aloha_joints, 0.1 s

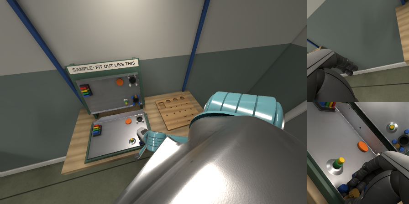R joints -18 27 -28 136 -19 -83 58, 287 -212 56, 2 2 -100, 94 -35 1, 24, tips 14 28 124, 24 66 125, 6 67 125. L joints 11 65 -5 144 49 -88 49, 361 302 255, 0 0 -100, -100 0 0, 96, tips 15 12 123, 21 -106 124, 4 -106 125. Torso joints 435. Base. Head -50 46. Camera 83 -62 633, 45 -53 -72, -76 -65 0
[0.187, 1.139, -0.087, 2.512, 0.851, -1.542, 0.857, 1.00, 0.015, 0.012, 0.123, 0.021, -0.106, 0.124, 0.004, -0.106, 0.125, -0.316, 0.471, -0.493, 2.372, -0.335, -1.447, 1.020, 0.25, 0.014, 0.028, 0.124, 0.024, 0.066, 0.125, 0.006, 0.067, 0.125, 0.435, 0.000, 0.000, 0.000, -0.869, 0.804]

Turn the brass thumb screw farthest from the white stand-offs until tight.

[0.188, 1.138, -0.089, 2.511, 0.849, -1.542, 0.857, 1.00, 0.015, 0.012, 0.123, 0.021, -0.106, 0.124, 0.004, -0.106, 0.125, -0.295, 0.798, -0.495, 2.379, 0.002, -1.110, 0.814, 0.25, 0.014, 0.027, 0.124, 0.023, 0.066, 0.126, 0.006, 0.066, 0.126, 0.436, 0.000, 0.000, 0.000, -0.869, 0.804]
